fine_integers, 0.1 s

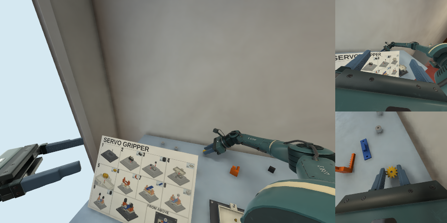R 498 -541 839, 56 43 -71, 61 -79 0, 32. L 400 49 1164, 9 -99 -7, -99 -9 12, 110. Base. Camera 111 -44 1360, 81 -44 -39, -48 -88 0
49813,-54137,83897,-25501,-8780,-10552,3207,39990,4915,116413,13778,-11205,11507,11000,0,0,0

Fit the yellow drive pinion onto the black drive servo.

49783,-54151,84660,-25480,-8781,-10548,31,39981,4917,116414,13778,-11204,11509,11000,-14,-12,0
